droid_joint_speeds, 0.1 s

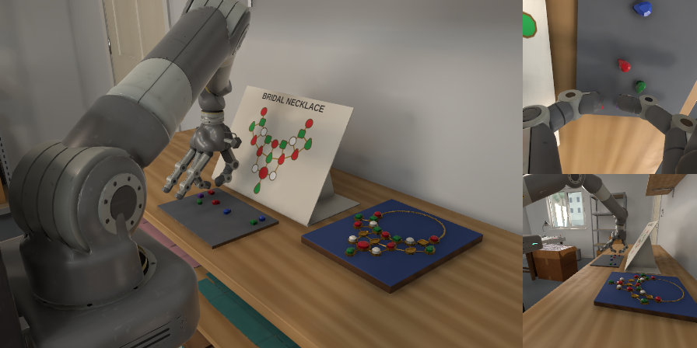R joints -23 60 35 69 -52 76 -145, 547 461 844, -8 -1 -100, -100 -3 8, 16, tips 0 -21 158, 30 125 157, 0 18 160, -30 124 157. Torso joints 726. Camera -102 -517 1324, 60 71 -36, 76 -65 -3

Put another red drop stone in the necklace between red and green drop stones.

[-0.22, 0.26, -0.05, -0.48, -0.12, 0.22, -0.43, 0.89, 0.000, 0.000, 0.000, 0.000, 0.000, 0.000, 0.000, 0.000, 0.000, 0.000, 0.000, 0.000, 0.000]
